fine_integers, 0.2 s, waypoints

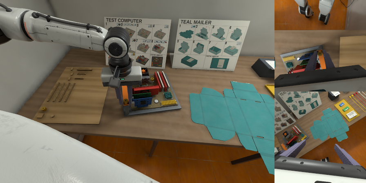R 369 -219 389, 42 3 -91, -34 -92 -19, 128. L 388 193 120, 0 0 -100, -45 89 0, 28. Base. Camera 141 31 530, 59 26 -77, 40 -92 0
36880,-21871,38915,-29062,5779,-6373,12800,38768,19328,11967,7340,-30528,36,2769,0,0,0

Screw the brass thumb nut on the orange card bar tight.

36880,-21888,38925,-29061,5777,-6372,12800,38802,19264,11981,14389,-27914,42,2769,23,-1,0
